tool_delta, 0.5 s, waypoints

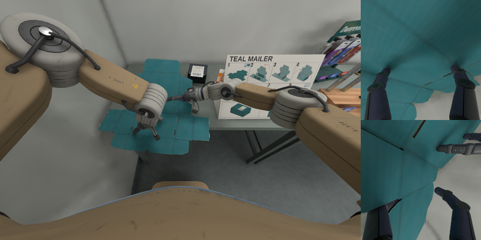R -47 467 451, -86 47 21, -50 -67 -56, 59, tips 0 -38 146, 0 37 147. L -162 510 321, -26 89 38, -82 0 -57, 126, tips 0 73 146, 0 -75 146. Base. Head 0 55. Camera 526, 0 82 57, 100 0 0

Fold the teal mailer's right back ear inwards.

R498500502t500500500i500500500 L502501506498500501490t500499501i500504502 B500500500
